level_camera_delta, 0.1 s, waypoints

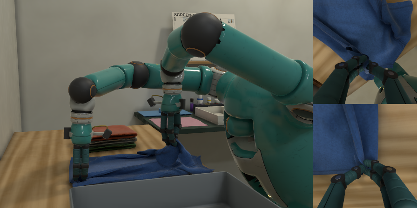R -211 330 920, -5 100 -2, 25 -1 -97, 0, tips 0 -6 144, 12 4 147, -12 2 147. L 49 265 1048, 0 100 0, 50 0 86, 0, tips 0 7 146, 12 -3 147, -12 -3 148. Base. Camera 357, 0 14 99, 100 0 0

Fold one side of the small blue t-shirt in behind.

R500500499500500500501t500530480i500476485m500473483 L495518517500500500500t500482491i500514493m500516492 B501501500
